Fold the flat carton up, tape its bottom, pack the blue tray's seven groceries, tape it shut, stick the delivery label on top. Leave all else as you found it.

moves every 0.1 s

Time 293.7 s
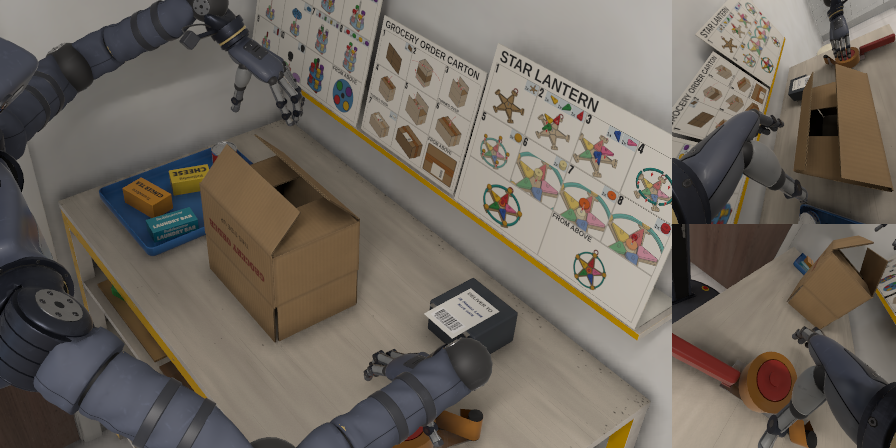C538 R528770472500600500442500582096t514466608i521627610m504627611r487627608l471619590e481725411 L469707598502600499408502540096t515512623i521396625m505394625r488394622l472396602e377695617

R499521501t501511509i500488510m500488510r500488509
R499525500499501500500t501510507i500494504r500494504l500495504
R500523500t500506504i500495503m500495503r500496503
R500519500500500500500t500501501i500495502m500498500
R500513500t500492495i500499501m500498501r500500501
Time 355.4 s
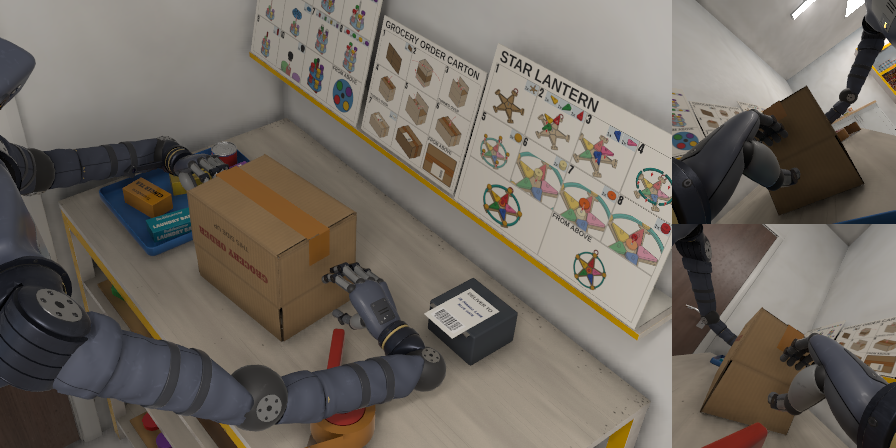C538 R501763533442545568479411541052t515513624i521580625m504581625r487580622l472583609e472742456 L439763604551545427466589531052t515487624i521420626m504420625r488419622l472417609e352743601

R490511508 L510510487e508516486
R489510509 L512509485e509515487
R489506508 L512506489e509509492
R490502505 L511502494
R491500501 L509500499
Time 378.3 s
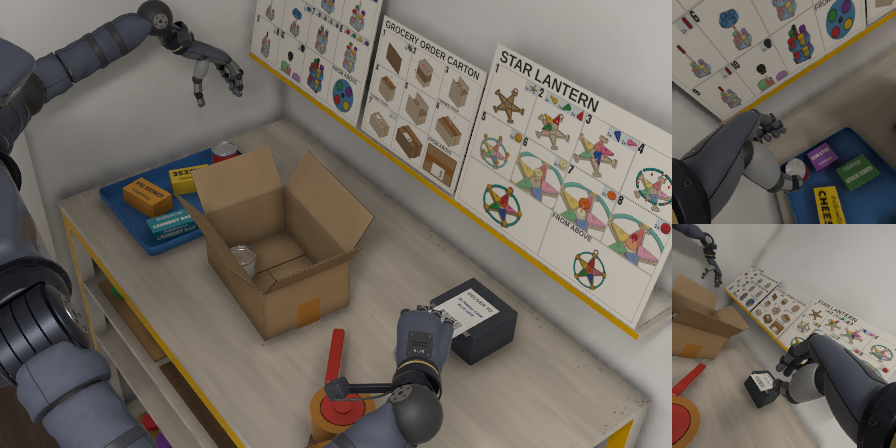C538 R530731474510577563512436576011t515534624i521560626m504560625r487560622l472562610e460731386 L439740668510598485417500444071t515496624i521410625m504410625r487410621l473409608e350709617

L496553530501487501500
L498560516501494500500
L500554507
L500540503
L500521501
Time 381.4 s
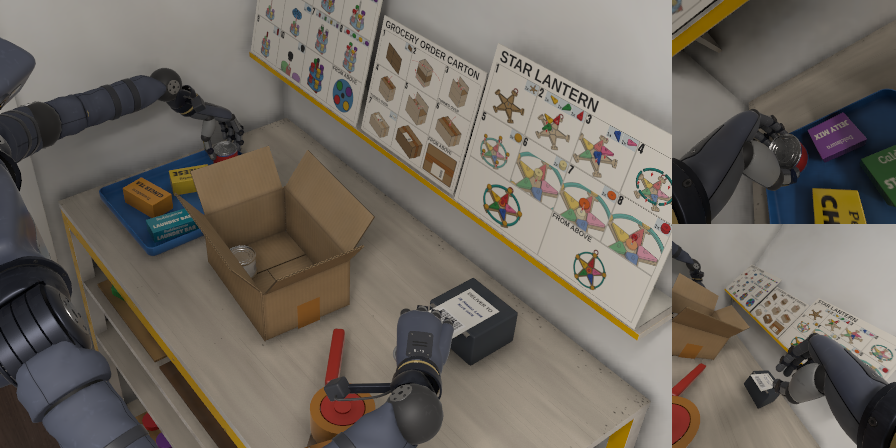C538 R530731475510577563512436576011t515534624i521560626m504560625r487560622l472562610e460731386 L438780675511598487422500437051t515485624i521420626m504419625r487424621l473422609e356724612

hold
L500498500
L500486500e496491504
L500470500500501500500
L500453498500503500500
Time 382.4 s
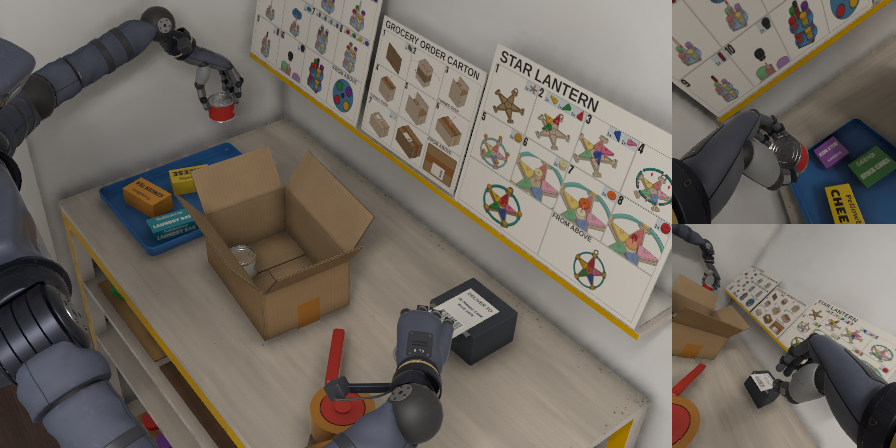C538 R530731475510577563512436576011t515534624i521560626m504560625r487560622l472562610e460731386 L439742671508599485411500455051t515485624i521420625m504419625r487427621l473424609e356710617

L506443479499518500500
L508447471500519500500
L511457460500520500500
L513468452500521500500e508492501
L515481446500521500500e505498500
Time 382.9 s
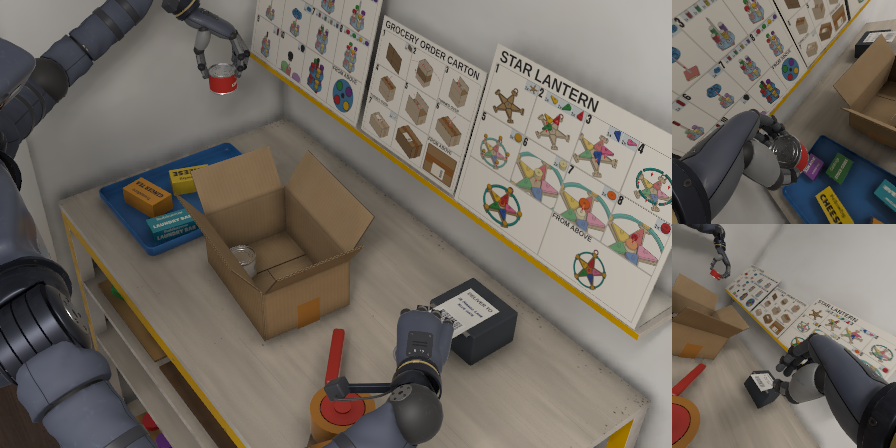C538 R530731475510577563512436576011t515534624i521560626m504560625r487560622l472562610e460731386 L444716653502599483400500490051t515485624i521420625m504419625r487427621l473424609e362703618

L516491442499521500500e505503499
L516498440499520500500
L517500440499519500500
L517503439499520500500
L517505439499520500500
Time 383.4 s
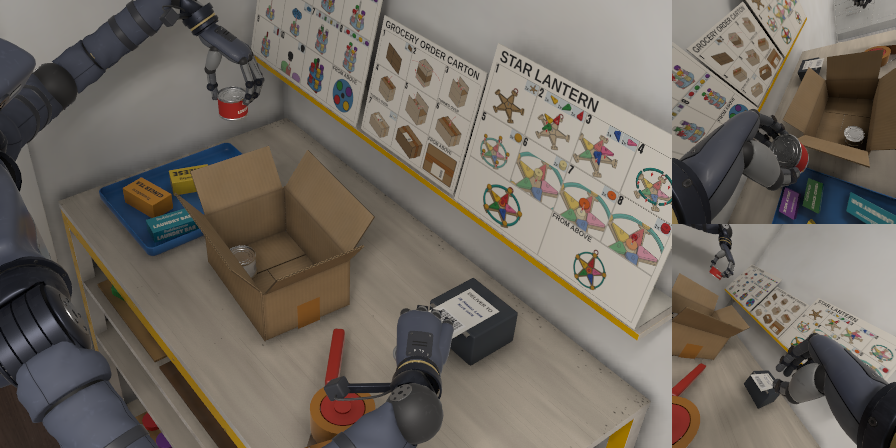C538 R530731475510577563512436576011t515534624i521560626m504560625r487560622l472562610e460731386 L452714621495599484404500528051t515485624i521420625m504419625r487427621l473424609e367706617

L516506440499519500500
L516507441500519500500
L516508441500520500500
L516508441499520500500
L516509440499519500500e530507488
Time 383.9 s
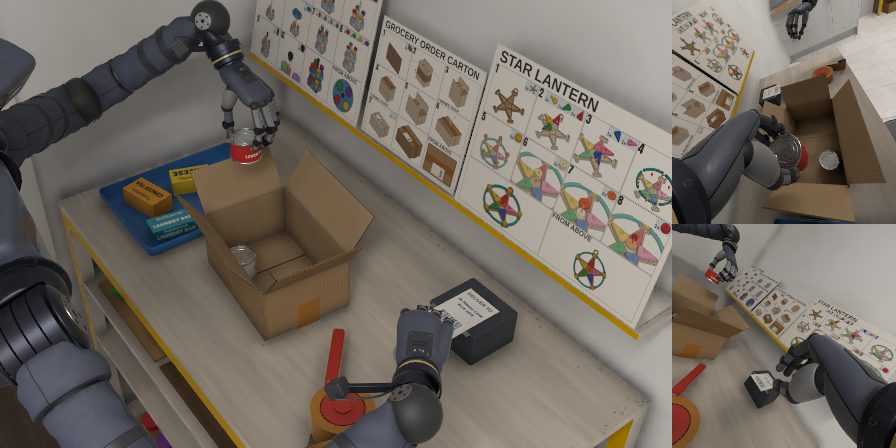C538 R530731475510577563512436576011t515534624i521560626m504560625r487560622l472562610e460731386 L460718589490599486421500561051t515485624i521420625m504419625r487427621l473424609e381712613

L515509440500519500500
L515508441500519500500
L515508443500519500500
L513507452499516500500t503471493i499517497
L509505464499511500500
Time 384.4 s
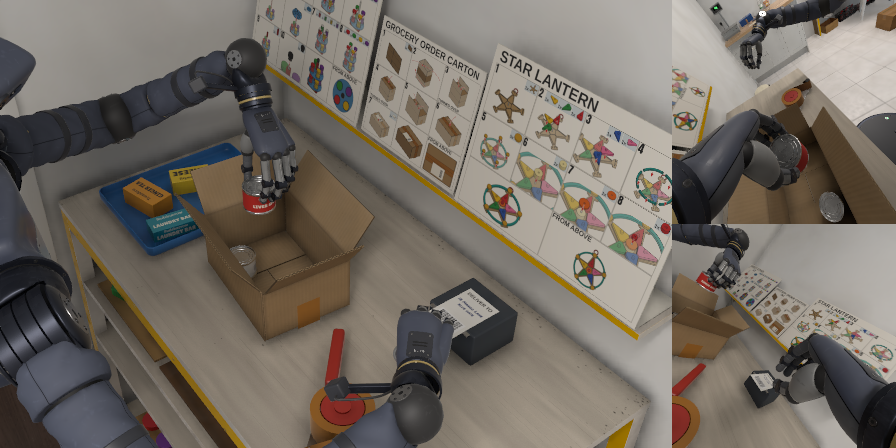C538 R530731474510577563512436576011t515534624i521560626m504560625r487560622l472562610e460731386 L468723559485598491446500584050t515485624i521420625m504419625r487427621l473424609e399715603

L504502481500506499500
L501500495500502499500
hold
hold
L499513500
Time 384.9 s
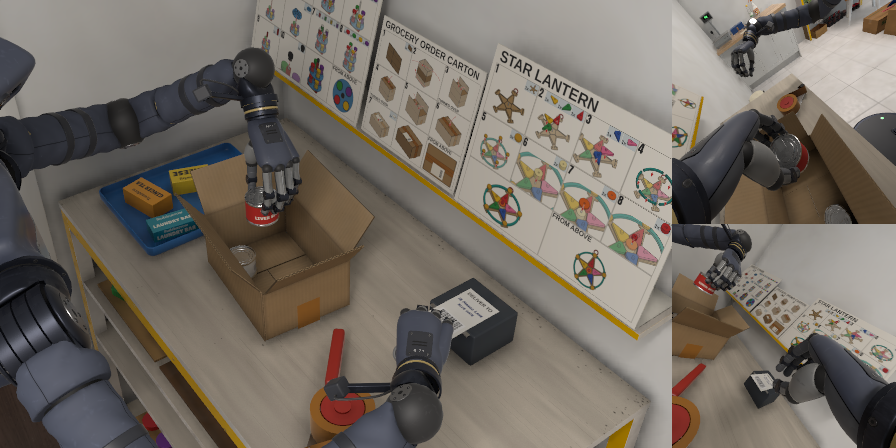C538 R530731475510577563512436576011t515534624i521560626m504560625r487560622l472562610e460731386 L469724554485599491451500587050t515485624i521420625m504419625r487427621l473424609e402715601

L499528500
L499543501
L499552501
L499557500
L500557500e486522496
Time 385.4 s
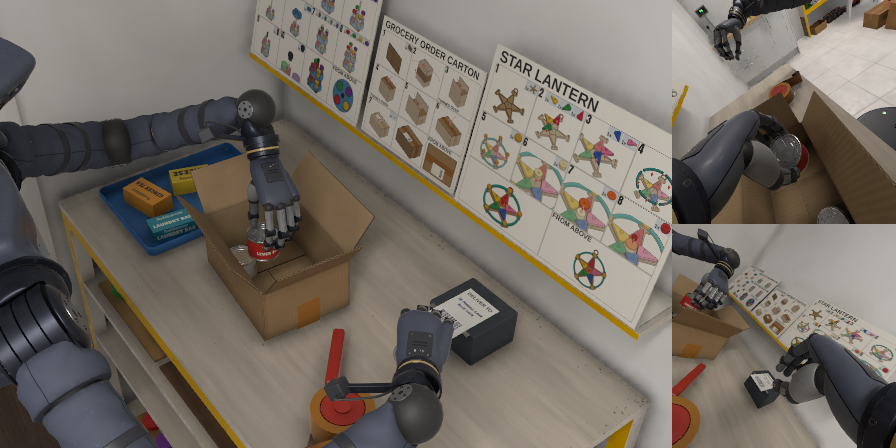C538 R530731475510577563512436576011t515534624i521560626m504560625r487560622l472562610e460731386 L469747554485598491451500587050t515485624i521420625m504419625r487427621l473424609e396727599

L500557500
L499555500
L499547499
L500537500
L500525500
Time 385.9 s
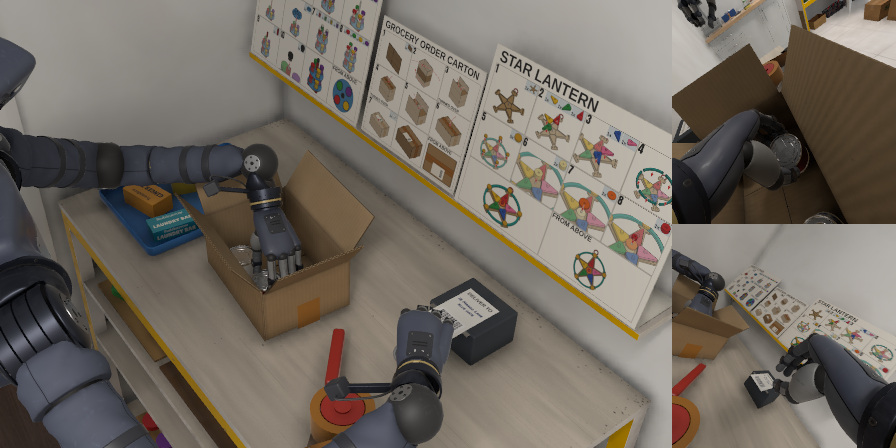C538 R530731475510577563512436576011t515534624i521560626m504560625r487560622l472562610e460731386 L469775554485598491451500587050t515485624i521420625m504419625r487427621l473424609e391737596

L500515500t501479496i499513498m500509498
L500507500t500493500i500505500m500503500
Lt500501500i500499500m500499500r500499500l500499500
Lt500502500i500498500m500497500r500497500l500497500
Lt500502500i500496500m500496500r500496500l500496500
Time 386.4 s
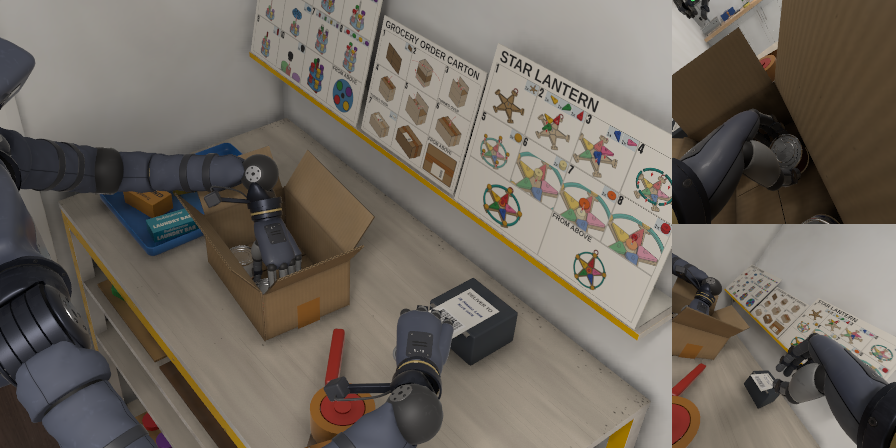C538 R530731474510577563512436576011t515534624i521560626m504560625r487560622l472562610e460731386 L469779554485599491451500587054t515487625i522418626m504418625r487426621l473423609e390739595

Lt500503500i500496500m500496500r500495500l500495500
Lt500507500i500494500m500495500r500489500l500493500
Lt500505500i500497500m500499500
hold
Lm500501500
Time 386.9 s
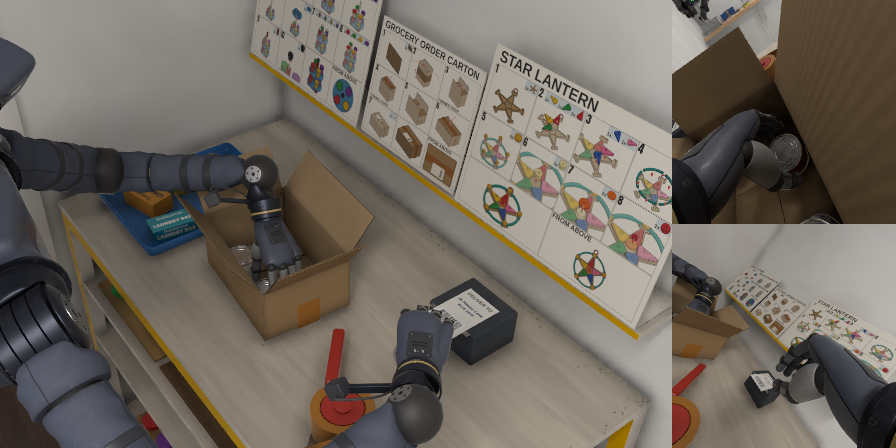C538 R530731474510577563512436576011t515534624i521560626m504560625r487560622l472562610e460731386 L469779554485599491451500587065t515493625i522413626m504414625r487414621l473414609e390739595

Ll500499500
Lt500499500
Lt500499500l500499500
Li499501500l500498500
hold
L500498500
L500488500
L500475500
L500459500
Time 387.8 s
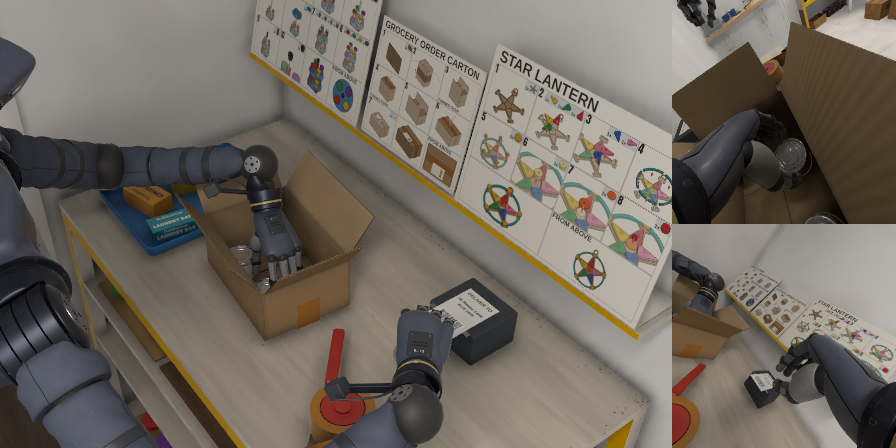C538 R530731475510577563512436576011t515534624i521560626m504560625r487560622l472562610e460731386 L469771554485599491451500587064t515493625i521414626m504414625r487413621l473412609e391737596

L499446500
L500437500
L500435501e514472509
L499435504500499501500e513469510
L495440511500496500500t500505500i500495500m500495500r500495500l500496499
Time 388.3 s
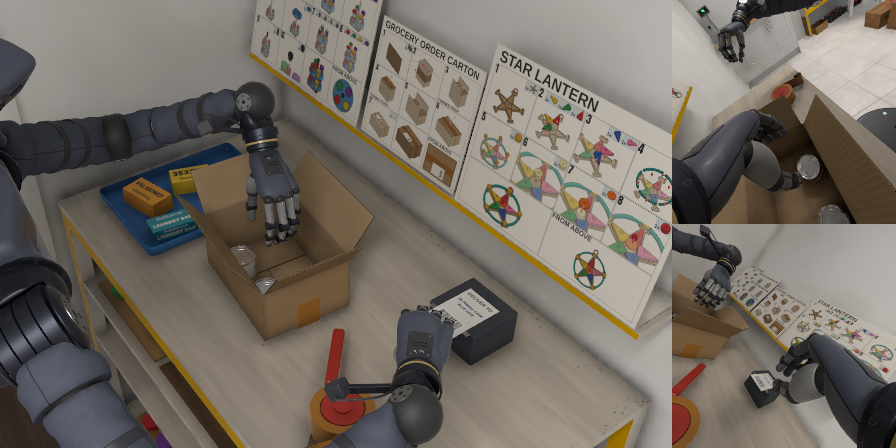C538 R530731474510577563512436576011t515534624i521560626m504560625r487560622l472562610e460731386 L469738555485599492450500586064t515493625i521414626m504414625r487413621l473411609e397724601

L485458529500489499500t500513500i500487500m500487500r500488500l499489496
L476479548500483498500t500519498i500484499m500481500r500484500l499485493
L470495558500480498500
L469502561501478499500i500492499r500492500
L470505560502477500500r500495500
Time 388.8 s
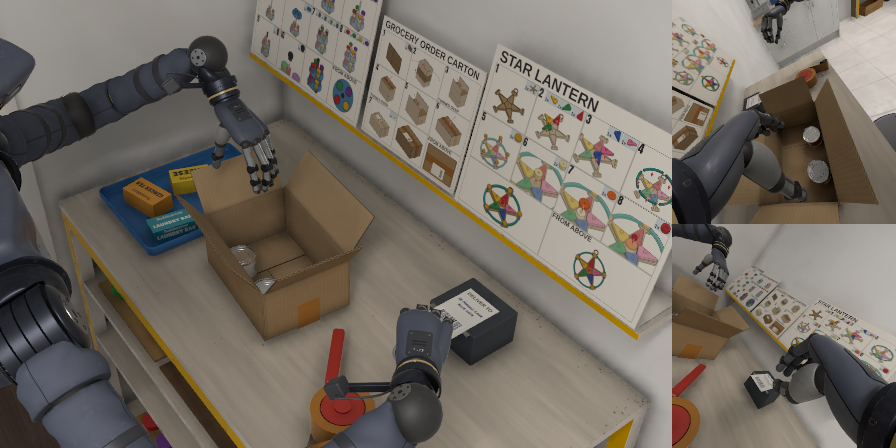C538 R530730475510577563512436576011t515534624i521560626m504560625r487560622l472562610e460731386 L455730582492599489423501564096t515512623i521396624m504394625r487395622l472398604e376719612

L471504558503477501500
L471504558503477501500
L470504559503477501500e450483506
L470505559504476502500
L471504559504476503500
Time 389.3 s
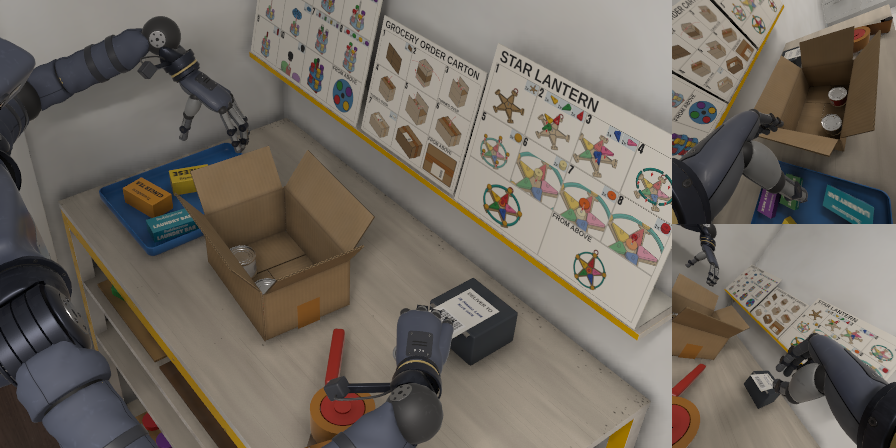C538 R530730475510577563512436576011t515534624i521560626m504560625r487560622l472562610e460731386 L439732614494599491403496524096t515512623i521394624m504394625r487393622l472398604e349712616

L471504558504476503500
L472504558505476503500
L472507558505476504500
L473514555505477504500
L478531543504483503500
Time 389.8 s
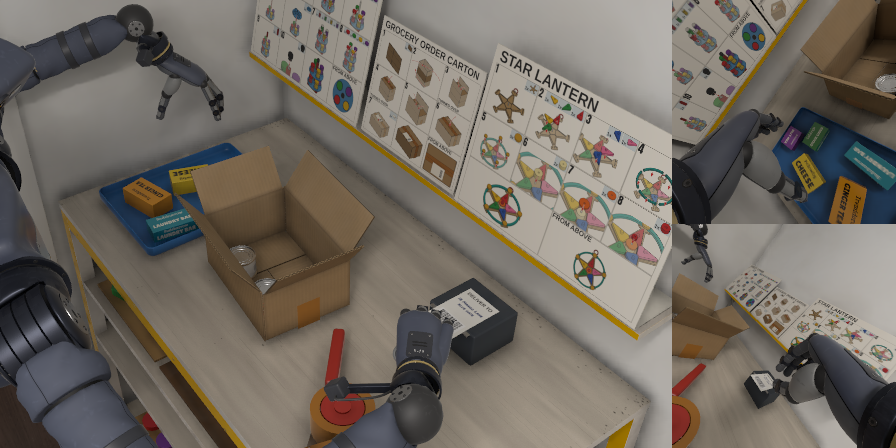C538 R530731475510577563512436576011t515534624i521560626m504560625r487560622l472562610e460731386 L425737645491599496402490480096t515512623i521394624m504394625r487393622l472398603e334704615

L485549530503489502500
L491561518
L496563509
L498554504500500500500
L498540503
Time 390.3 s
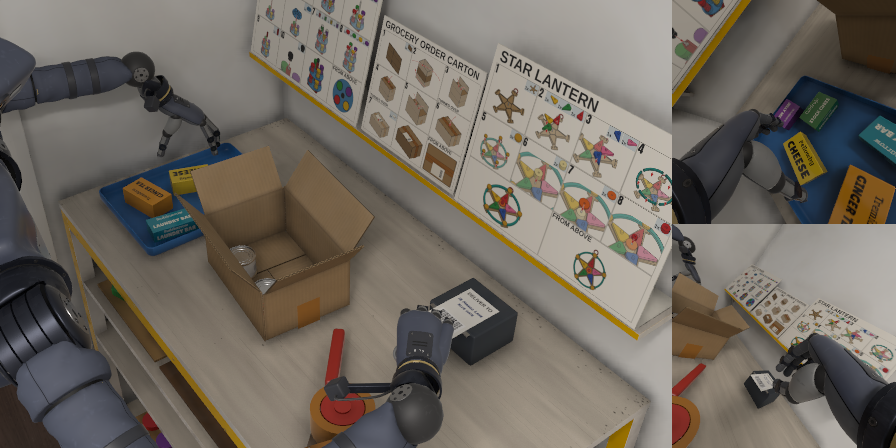C538 R530731475510577563512436576011t515534624i521560626m504560625r487560622l472562610e460731386 L421767653490599496404489474096t515512623i521394624m504394625r487393622l472397603e332709614

L499521502
L500507500
hold
hold
hold
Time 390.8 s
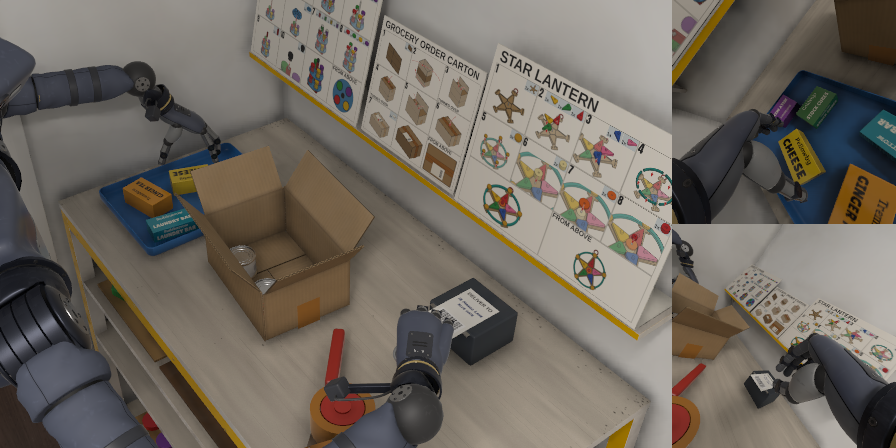C538 R530731474510577563512436576011t515534624i521560626m504560625r487560622l472562610e460731386 L421771653490599497404489474096t515512623i521394624m504394625r487393622l472397603e332711613

L499515500500499500500
L499530500e503507499
L500534499
L500525501
L499515499
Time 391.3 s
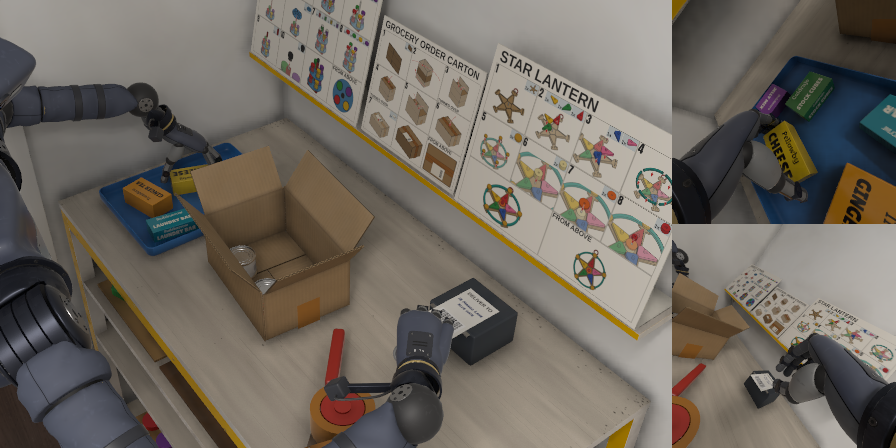C538 R530731475510577563512436576011t515534624i521560626m504560625r487560622l472562610e460731386 L420784653490599496404489473096t515512623i521394624m504394625r487393622l472397603e334715613

L500504500
hold
Lt500490502i500508502m500504500r500504500l500504502
L500500500t500489502i500509501m500505500r500505500
Lt500490501i500508501m500505500r500505500l500505502
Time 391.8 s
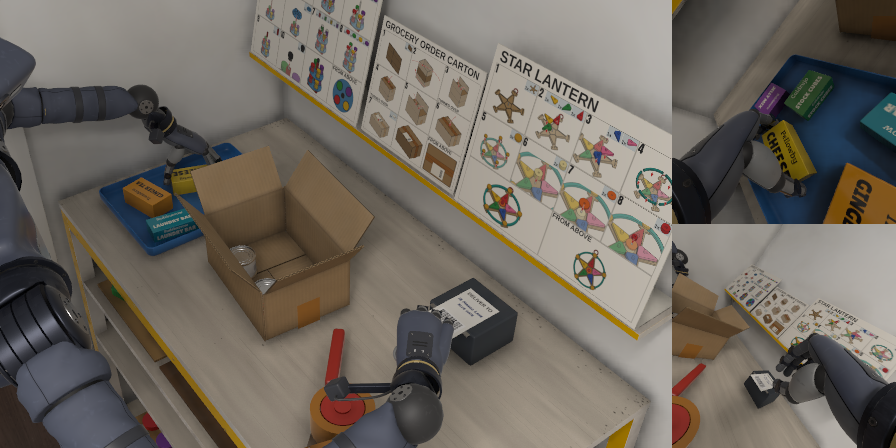C538 R530731475510577563512436576011t515534624i521560626m504560625r487560622l472562610e460731386 L421784653490599497404489473092t515506624i521401625m504398625r487397622l473403606e334716613

Lt500498500i500499500m500505500r500505500l500505502
Li500499501m500505500r500505500l500505502
Lm500501500r500505500l499506502
Lt500490501i500508501r500505500l499496499
Lt500481502i500512502m500500501
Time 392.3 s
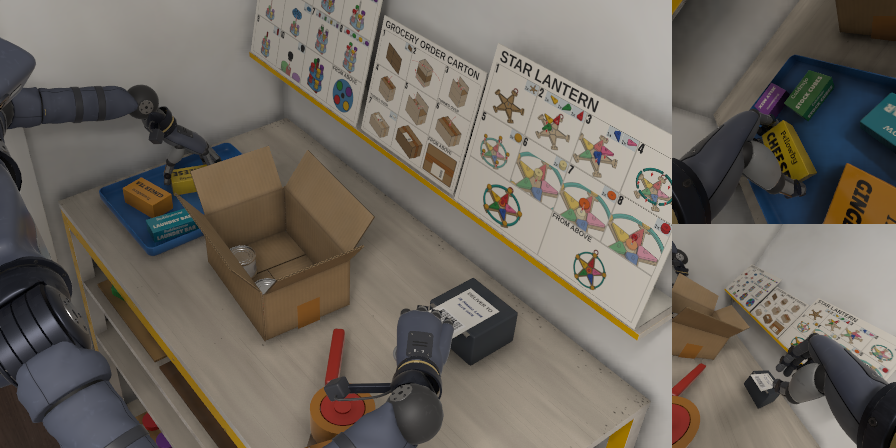C538 R530731475510577563512436576011t515534624i521560626m504560625r487560622l472562610e460731386 L421784653490599497404489473089t516505624i521401626m504401625r487403621l473411609e334716613

Lt500476501i500513501m500504500r500502500
Li500510501r500503500
Lt500479501r500504501
Li500511502
Lt499481501r501505501
L500497500
L500485500
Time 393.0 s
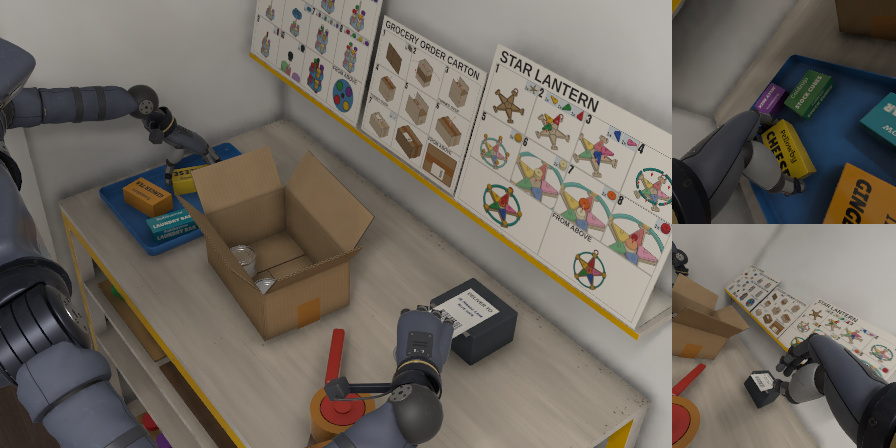C538 R530731475510577563512436576011t515534624i521560626m504560625r487560622l472562610e460731386 L420784653489599497404489473087t516502624i521400625m504400625r488401621l473406608e334715613

L501468500
L505451500501503499500
L511441500500508500500
L517437501500512500500
L521439501500514500500
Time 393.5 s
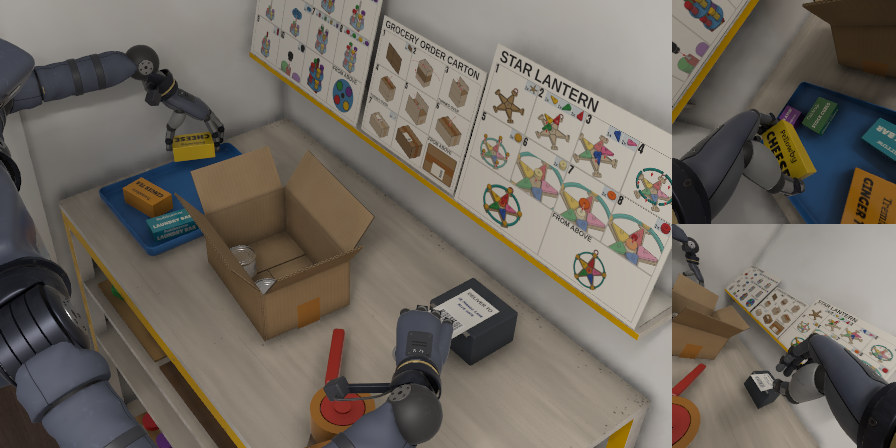C538 R530730474510577563512436576011t515534624i521560626m504560625r487560622l472562610e460731386 L425759653490599498402490483087t515502624i521401625m504400625r488401621l473406608e336710615

L523440502500515500500
L524440500500516500500
L525440496500516500500
L528444491500517500500
L534455479500520500500
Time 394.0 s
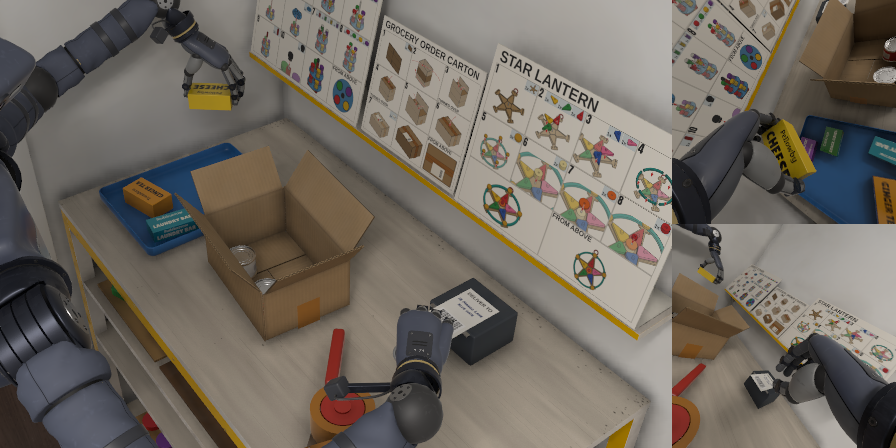C538 R530731475510577563512436576011t515534624i521560626m504560625r487560622l472562610e460731386 L438727652490599501401490513087t515502624i521401625m504400625r488401621l473406608e359707618

L538468467500521500500
L536485455500521500500e531494496
L531499447500522500500
L526507442500522500500
L524510441500521500500
